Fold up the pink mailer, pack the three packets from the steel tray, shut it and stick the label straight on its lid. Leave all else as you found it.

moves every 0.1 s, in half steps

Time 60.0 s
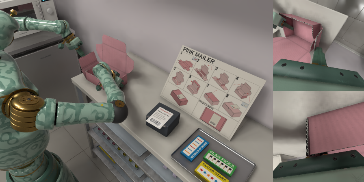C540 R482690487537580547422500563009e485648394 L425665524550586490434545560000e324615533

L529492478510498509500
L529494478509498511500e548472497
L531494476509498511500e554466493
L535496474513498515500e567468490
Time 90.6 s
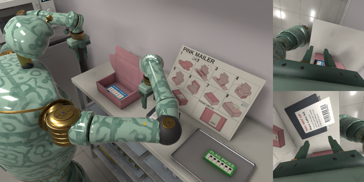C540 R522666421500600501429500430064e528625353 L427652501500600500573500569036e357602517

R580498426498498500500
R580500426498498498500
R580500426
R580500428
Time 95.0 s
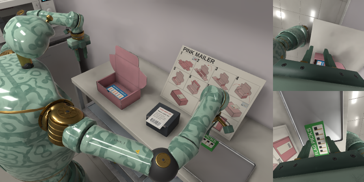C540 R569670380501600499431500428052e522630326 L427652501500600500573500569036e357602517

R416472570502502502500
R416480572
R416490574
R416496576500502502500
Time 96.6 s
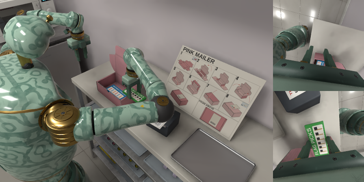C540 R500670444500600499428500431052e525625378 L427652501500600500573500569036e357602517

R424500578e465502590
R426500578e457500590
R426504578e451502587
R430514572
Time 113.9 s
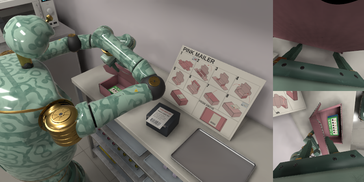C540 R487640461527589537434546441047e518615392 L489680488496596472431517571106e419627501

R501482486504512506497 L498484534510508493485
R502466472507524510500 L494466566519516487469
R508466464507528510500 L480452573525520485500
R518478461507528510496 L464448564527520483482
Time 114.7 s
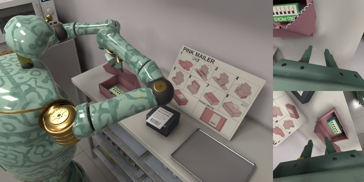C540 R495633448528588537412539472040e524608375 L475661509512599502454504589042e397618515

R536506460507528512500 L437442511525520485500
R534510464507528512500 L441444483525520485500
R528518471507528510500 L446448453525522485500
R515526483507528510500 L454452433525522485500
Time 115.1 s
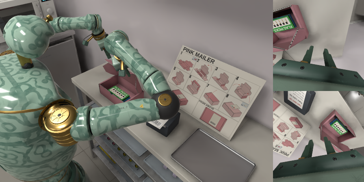C540 R503636441527589537405532494036e526610364 L462649507526595518468490594035e381613519

R504536494507528510500 L460464422523518487500
R496546504507528510500 L470480418519516489500
R492550508507526510500 L490504421510510495500
R489548509507524510500 L506524432
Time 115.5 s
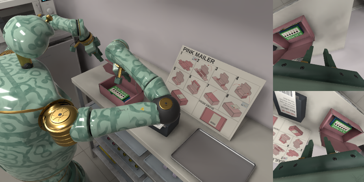C540 R502645441528589536404524515036e527614364 L456645490537589528478479595035e379607518

R494530506506516506500 L508522456
hold
hold
R498498500
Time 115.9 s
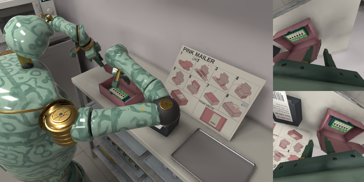C540 R501649441528589537405521523036e527616364 L458648485536589528478479595035e384607517

hold
hold
R500500500
L500500498
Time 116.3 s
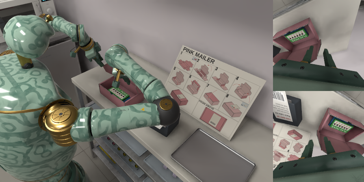C540 R502650442528589537405521522036e527616364 L458648485536589528478479595035e384607517

R502498500
hold
hold
hold
R506518508498498502500e502524506 L509518511500504502500
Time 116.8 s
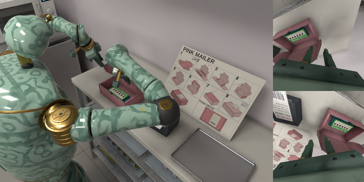C540 R502649442528589537405521522036e527616364 L458648485536589528478479595035e384607517

R515538517496496502500 L519536521502508504500
R519542521496494502500 L521540523500508504500
R513532517 L517530517500508504500
R506516506498498500500 L508516506
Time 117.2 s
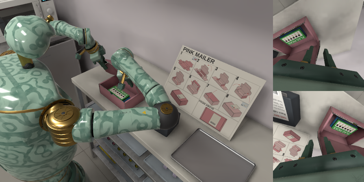C540 R505657445526590535404520519036e527624366 L462655489535590526483479596035e385614518

hold
R500500500 L500500500
R500500500500500500464 L500500500500500500465
hold
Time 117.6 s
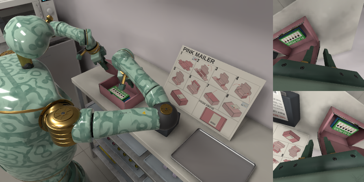C540 R506658446526590534404521518028e527624367 L462656489535590526485478596021e385615518

hold
hold
hold
hold
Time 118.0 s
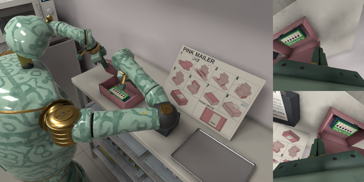C540 R505658446526590534404521517002e527624367 L463656489535590525485478597002e386615518

R498494502500516508500 L502496498492486500500
R496492506499530516500 L506494496484470501500
R492494508501534516500 L508494494486466499500
R490498505505534510500 L506498492490466493500
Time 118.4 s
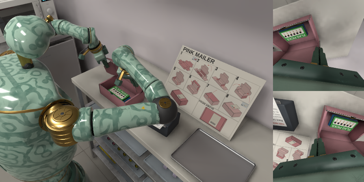C540 R504657447524592529408512537002e527621370 L464656488530592524466487593002e388612517

R488498505508534508500 L507500490492466492500
R490498507510534509500 L508500492492466492500
R493498514508534508500e495494520 L512500495492466492500
R493500518508534508500 L514500499492468494500
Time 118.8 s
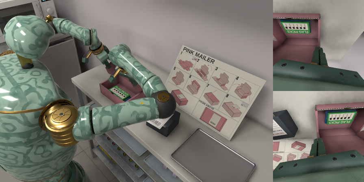C540 R503657449527592528418506558002e526618373 L466656487529592526445494584002e391609516

R493498518508534508500 L514498501492468494500
R495498518508532508500 L516500499492468492500
R495498520510532507500 L518498499492468492500
R495500520510532505500 L516500499496468492500
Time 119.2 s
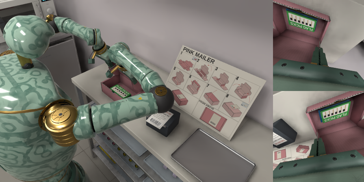C540 R502658453529592527438496578002e524616377 L470656488528592527425504566002e394607514

R491508512512522495500 L506508496507480486500e508504498
R490516501517508481500 L498518494517492481500
R488522497519502475500 L494524494521498479500
R490524499519500477500 L494526494521500479500
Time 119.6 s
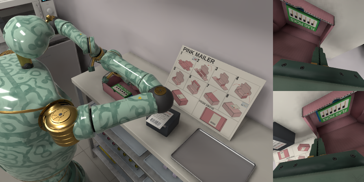C540 R501661454542582538442492581002e524617378 L469659487541582541422508562002e394608514

R492526502521500477500 L494528496521500479500
R494528502521500477500 L496530496521502479500
R494528502519498477500 L496532498521502481500
R496530502519498477500 L496532498521500481500
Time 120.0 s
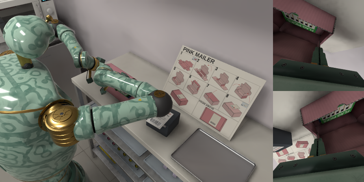C540 R500666454556565551440489580002e524623379 L469664487554564554423511563002e396613514

R494532500519500479500 L496534496519500481500
R492532498519500479500e493556510 L494534494519502481500
R492532498519500479500e490570503 L494534494519502481500e514564495
R494530498517498481500e488574497 L496532494517502483500e504578494
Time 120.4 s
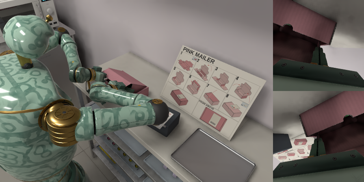C540 R499672453567543561438486577002e523635381 L468670487564543564426514566002e400624513

R494522498509498490500 L496522494509500490500
L498512494
hold
R496506500496500504500
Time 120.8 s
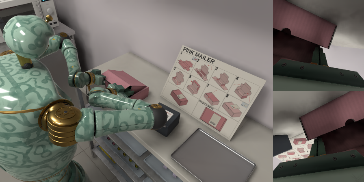C540 R499673453568539562438486577002e522641380 L468672487566538565426514566002e400630513

hold
hold
L496502498496502506514e492502504
L490496499494502508500e482506507
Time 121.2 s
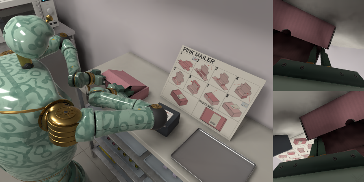C540 R499673453568539562438486577002e522641381 L467672487565539565426514566017e400631513

L474486491487500513500e471516512
R498506498496498502500 L457480484483500521500e465518512
L458478502484506527500e451490519
L470478528490510532497
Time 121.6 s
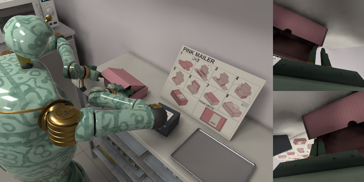C540 R499673453567539563437486577002e522640380 L460668485560553560426510566016e392633516

L486472541492512532500
L498464540488510529492
L518450535484506527500
L539440528479502525495
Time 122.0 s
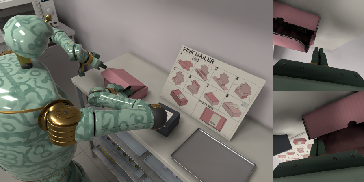C540 R499673453568539562437486577002e521641381 L461659495549572549430500571000e383622519

L556452503477500523500
R500506498498500504514 L565474478477500523500
R504502496e502506492 L568500458477500523500
R505492490496500504500e503510484 L563518451479500521500
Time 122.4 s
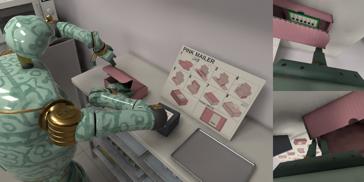C540 R499673453567540562438486577016e522641380 L475655490535587535429500571000e396614515

R489484473489500511500e501524474 L544536458485500515500
R482480457481498517500e500530468 L523546473492500508500
R506482458473492515500e515496451 L505542484494500506500
R536482468469486510500 L494532492492502508500
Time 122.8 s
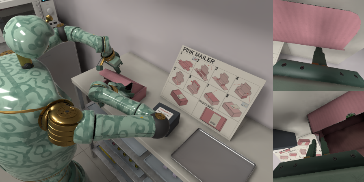C540 R499670445560556557436492576016e523644373 L479663484528592528429500571000e405617511

R543474474469482508500 L492530494489502511500
R535468478470480504504 L490532493489500511500
R521462485470478500500 L492522496494500508500
R511458491472476498500 L496510500496500504500
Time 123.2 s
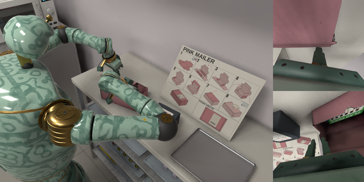C540 R506663441550570551425506565021e527632362 L478668483523595522430500571000e405620511

R500454492472474496503 L504490506494500508500
R494452494472474494506 L511468513489500511500
R492452496472474496500 L517454517487500513500
R490452497472474496504 L523456523485500515528
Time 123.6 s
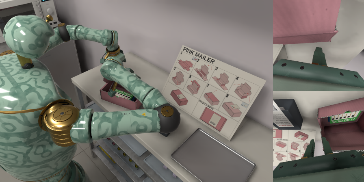C540 R505653440542579545414520546031e528622361 L481661486514598513430500571000e407616509

R486454501472474494500 L544466536485500515500
R484458505474474495503 L565482550485500515540
R481464509480474493500 L567508552487500515540
R477468511486472493504 L562534545487500513540
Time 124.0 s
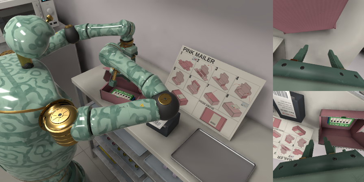C540 R501644442538584539408530524038e527612366 L494660496502600501430500571080e419615500

R473468515488470491500 L548558535486500507537
R469470518489468489503 L533578524482500499500
R467470520487466489500 L512584509480500493500
R465470522487466489503 L492576494479500487500
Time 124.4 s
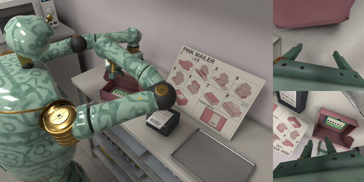C540 R495638446534585539408538498044e525608372 L499676500502599486430511571106e428624491

R465470522487466489500e488486537 L483548483485500489500
R465472522487466489503e486488539 L477520479490500499500
R469478520489466489500e486496539 L477504477494502506500
R473488523488468491500e486502539 L477500477494502506500
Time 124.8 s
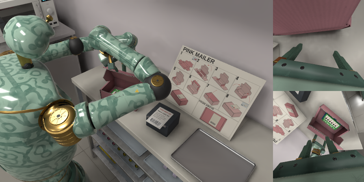C540 R488633451531587539415544471047e521605381 L495680495503598479431517570106e422630498

R477500527486468491500e486508539 L477498481494502506500
R480510531487466489500 L477500481494502508500
R484520531489466489500 L477500479492502508500
R488526531489468489500 L477500477492502508500
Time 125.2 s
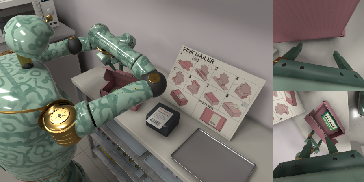C540 R484636457528588538429545446047e519608389 L490680491498596474431518570106e419631500

R491520524492476494500 L485498483
L492498494
hold
hold
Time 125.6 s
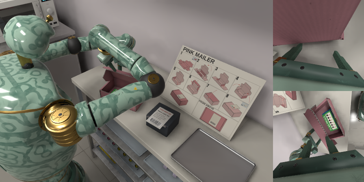C540 R483637460527589538434545440047e518612392 L489680489496596472431518570106e418631501

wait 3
R498500498
hold
hold
R510502499500488500500 L496498494500488500500
R522506499500476498500 L493498490500476500500
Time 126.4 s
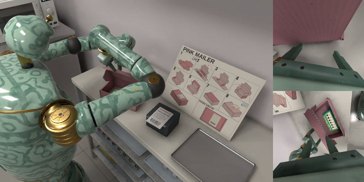C540 R484638459525589538436545438047e518614391 L488680489497596472429518568106e418631501

R528508498500472498500 L491500489500470500500
R528508498500470500500 L491500489500470500500
R528506500502470500500e509560480 L491498489498470500500
R526506499502474500500e505554486 L493498490498474500500
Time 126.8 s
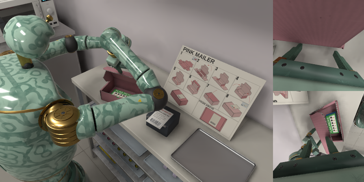C540 R490640459516589543451545425047e521625387 L487680487504596472415518550106e412631506

R516504499500484500500e502532492 L494498494500484500500
R506502498
hold
hold
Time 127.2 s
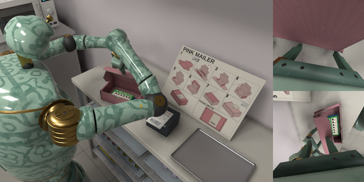C540 R492640459513589544457545422046e521630386 L486680486506596473412518544106e411631507

L500500498
hold
R497512490500498500500
R491534475500496500500
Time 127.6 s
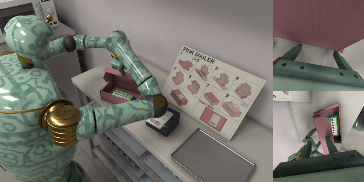C540 R492642458513589544458545422046e522630385 L486680486506596472412518544106e411631507

R491546473
R497544484
R500538498
R502532506e492538500
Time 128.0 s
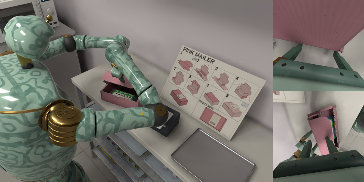C540 R491651455512589544458545421047e522638381 L486680486506596473412518544106e411631507

R502526506500500500495
R502520502498500500500
R500520498494498502500
R496526492490498503500
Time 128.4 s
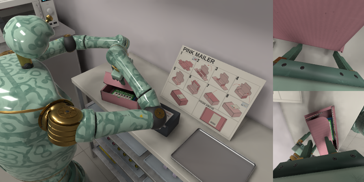C540 R491656455511590541458542419042e521642381 L486680486506596473412518543106e411631507

R495532490488498505506
R496536492486498507500
R498538498484498507504
R502538504488500505500
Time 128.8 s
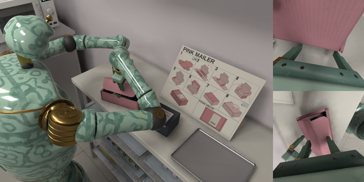C540 R490663453506595531457530415053e521643381 L486680486506596473412518543106e411631507

R502532506490500505503e490522507
R504526508492500506500
R504522508494500504500
R504518508
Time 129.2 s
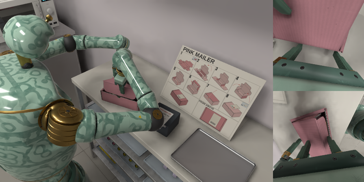C540 R491668454502597525456523413056e519646383 L486680486506596473412518543106e411631507

R502514504
R500514500504500496500
R498514496506500496505
R498514496
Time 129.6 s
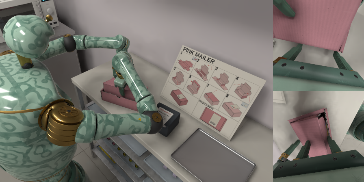C540 R490672454503596527457526413057e518649382 L486680486506596473412518543106e411631507

R495516490500500500526
R491516481
R491512479492500504508
R493512484484500507500
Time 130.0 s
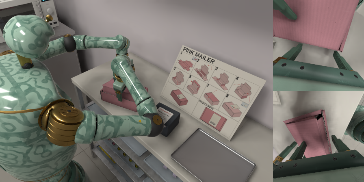C540 R489674451502597524457522412086e519650379 L486680486506596473412518544106e411631507

R494516492479498511500
R496518496477498511500
R496516498481498509500
R498514498
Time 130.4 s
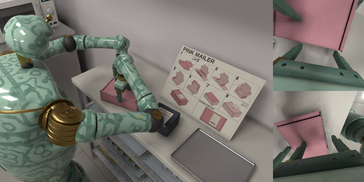C540 R489678450496599511457508410086e519647382 L486680486506596473412518544106e411631507

R498512498
hold
R498496498
R498472498e506480508
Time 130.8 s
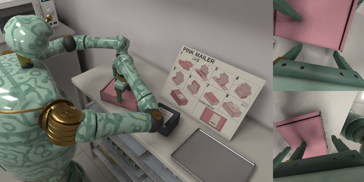C540 R489677450496599511457508410086e519647382 L486680486506596472412518544106e411631507

R498462500
R498474500
hold
hold
hold
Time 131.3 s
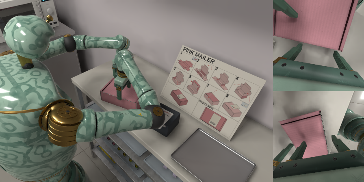C540 R489673450495599510457507410086e520644383 L486680486506596473412518544106e411631507

R498496500 L498496500
R498486500e504464492 L498486500e500488496
R498474498e507434486 L498472500e499472490
R498460498e503422484 L498460496e499456486
